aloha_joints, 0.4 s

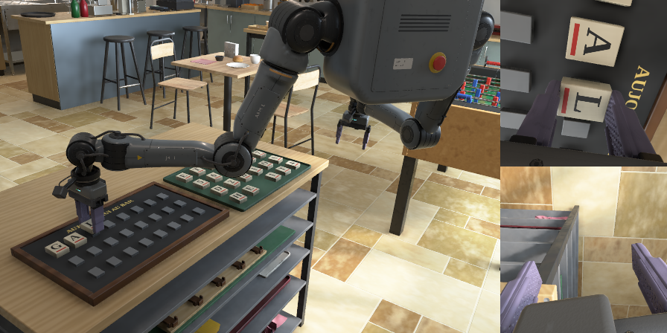R joints 11 1 0 89 10 -96 32, 509 -265 58, 7 0 -100, -67 -74 -5, 94. L joints 5 17 73 78 8 -96 -136, 169 726 51, 0 0 -100, 82 58 0, 45. Torso joints 559. Base. Camera -928 718 688, 85 -33 -41, -34 -94 5
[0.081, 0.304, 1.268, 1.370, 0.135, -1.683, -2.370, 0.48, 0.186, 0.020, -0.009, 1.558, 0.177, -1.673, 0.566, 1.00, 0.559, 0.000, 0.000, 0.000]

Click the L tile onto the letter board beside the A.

[0.079, 0.304, 1.263, 1.338, 0.136, -1.655, -2.358, 0.38, 0.186, 0.021, -0.008, 1.559, 0.177, -1.674, 0.566, 1.00, 0.559, 0.000, 0.000, 0.000]
